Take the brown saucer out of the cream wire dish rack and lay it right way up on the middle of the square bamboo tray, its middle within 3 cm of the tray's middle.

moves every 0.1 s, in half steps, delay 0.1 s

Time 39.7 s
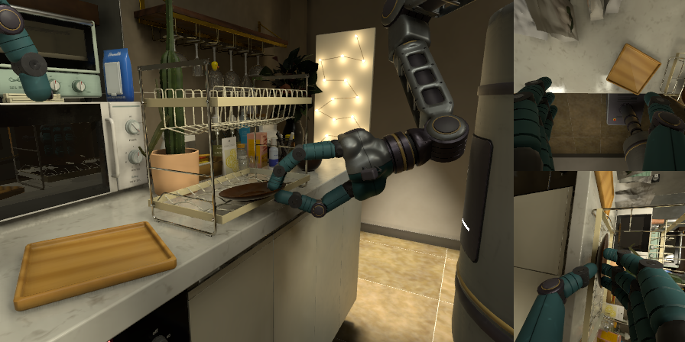C512 R514553427406532514469405506000t500482731i537518734m500510733r463512734e606445490 L408497339500600500554500584202t500620732i537383734m500383734r463383734e490349292

Rm500493497
Ri500492497r500489496
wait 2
R505492496500498503500
R506484495502496506500
R511476494502492509500
R512472493502490512500
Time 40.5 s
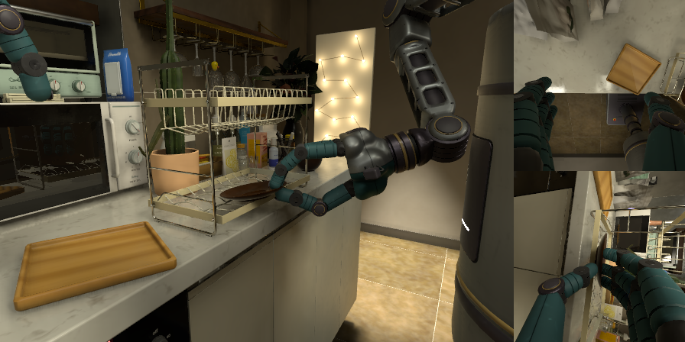C512 R515551426405529511471404504000t500482731i537518734m500510733r463512735e607444490 L408497339500600500554500584202t500620732i537383734m500383734r463383734e490349292

R512474493502492512500
R508480494502494509500
R505486496
R502492499r500488495
hold
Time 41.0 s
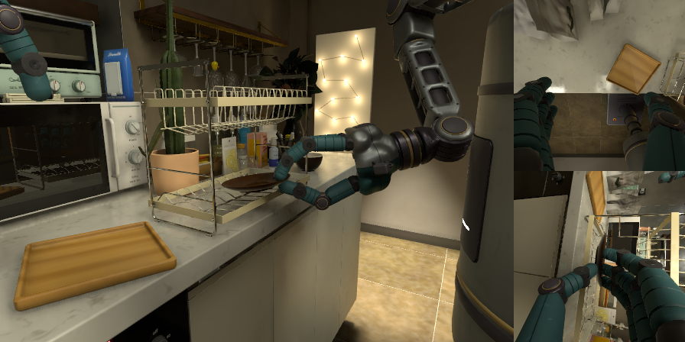C512 R517547425403524507476403502000t500482731i537518734m500510733r463512735e610442491 L408497339500600500554500584202t500620732i537383734m500383734r463383734e490349292

hold
hold
R510496490500494503500
R519494476501488504500
R535490458501478504500
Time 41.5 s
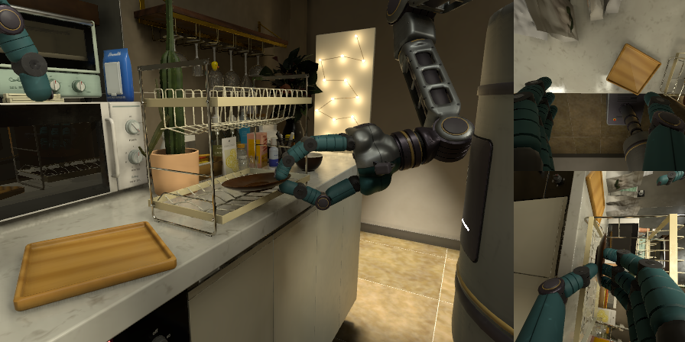C512 R518547423403523503477403501000t500482731i537518734m500510733r463512735e610442491 L408497339500600500554500584202t500620732i537383734m500383734r463383734e490349292

R545484442501470504500
R548482426501464504500
R541482412500462503500m500494498
R514482398500466503500
R486484389500472500500e429502489
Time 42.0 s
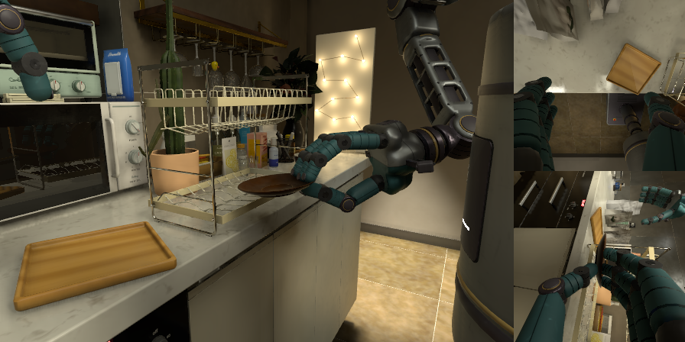C512 R528543404405521477479402495000t500482731i537518734m500510734r463512735e608437491 L408497339500600500554500584202t500620732i537383734m500383734r463383734e490349292

R458486387500480497500
R442488392502488496500
R427490405501496494500
R417490416501502492500
R404492434500508490500
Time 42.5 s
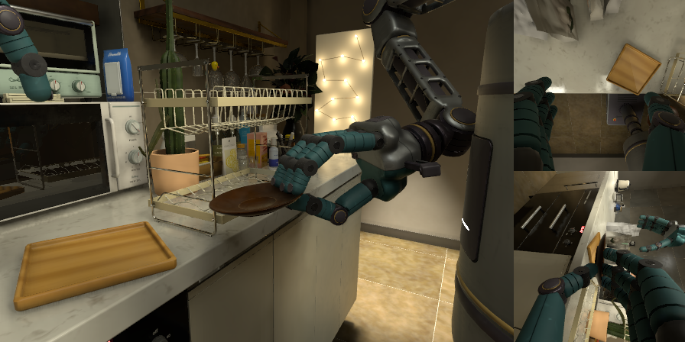C512 R512542379408525471476403492000t500482731i537518734m500510734r463512735e587445485 L408497339500600500554500584202t500620732i537383734m500383734r463383734e490349292

R395494449501512489500e397512458
R389496467503516487500r500487494
R386494478503520487500
R384496492501524486500
R383498500501526486500
